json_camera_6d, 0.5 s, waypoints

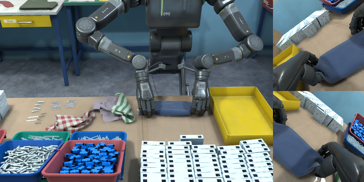R 65 87 1347, 12 84 53, 12 52 -85, 32, tips 15 27 123, 21 72 125, 4 75 124, -12 71 122, -27 73 109. L 268 84 1349, -10 85 53, 9 -52 85, 25, tips 16 -30 123, 21 -69 125, 4 -70 124, -12 -70 122, -27 -72 110. Base. Camera 808, -1 -85 -53
{"right": {"position": [0.065, 0.087, 1.347], "rotation": [0.986, -0.164, 0.041, 0.121, 0.518, -0.847], "gripper": 0.032, "thumb": [0.015, 0.027, 0.123], "index": [0.021, 0.072, 0.125], "middle": [0.004, 0.075, 0.124], "ring": [-0.012, 0.071, 0.122], "little": [-0.027, 0.073, 0.109]}, "left": {"position": [0.268, 0.084, 1.349], "rotation": [-0.992, -0.127, 0.024, 0.087, -0.519, 0.850], "gripper": 0.025, "thumb": [0.016, -0.030, 0.123], "index": [0.021, -0.069, 0.125], "middle": [0.004, -0.070, 0.124], "ring": [-0.012, -0.070, 0.122], "little": [-0.027, -0.072, 0.110]}, "base": [0.000, 0.000, 0.000]}

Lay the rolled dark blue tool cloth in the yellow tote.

{"right": {"position": [0.065, 0.090, 1.352], "rotation": [0.985, -0.166, 0.038, 0.121, 0.528, -0.841], "gripper": 0.021, "thumb": [0.015, 0.031, 0.124], "index": [0.021, 0.068, 0.125], "middle": [0.004, 0.071, 0.124], "ring": [-0.012, 0.066, 0.122], "little": [-0.027, 0.068, 0.109]}, "left": {"position": [0.268, 0.086, 1.353], "rotation": [-0.992, -0.125, 0.022, 0.086, -0.529, 0.844], "gripper": 0.044, "thumb": [0.015, -0.017, 0.125], "index": [0.021, -0.075, 0.125], "middle": [0.004, -0.076, 0.126], "ring": [-0.012, -0.074, 0.122], "little": [-0.027, -0.075, 0.110]}, "base": [0.000, 0.000, 0.000]}
